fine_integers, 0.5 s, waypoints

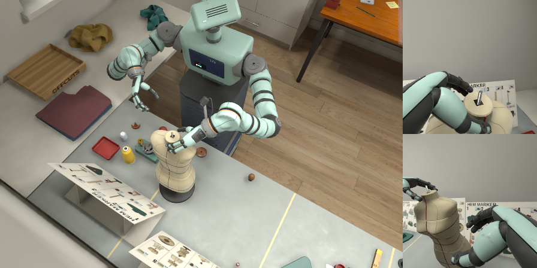R 524 -29 387, 3 83 -56, 100 -3 0, 50, tips 13 8 105, 17 70 105, 3 70 105. L 637 147 435, 4 -78 -63, -100 -4 -1, 60, tips 12 -3 105, 18 -74 106, 4 -77 106. Base. Camera 1044 446 1263, -48 -24 -85, -49 87 3
52394,-2918,38732,-16622,-16088,-8854,4970,1271,805,10469,1745,7047,10539,307,7022,10534,63690,14704,43546,17282,-16690,8317,6020,1248,-282,10460,1772,-7441,10602,358,-7685,10574,0,0,0

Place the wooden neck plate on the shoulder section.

52428,-2804,38710,-16616,-16106,-8845,5017,1268,844,10472,1776,7007,10537,310,7043,10537,63568,18996,46346,17287,-16691,8312,7186,1248,344,10439,1772,-8169,10555,362,-8247,10560,2,-82,5
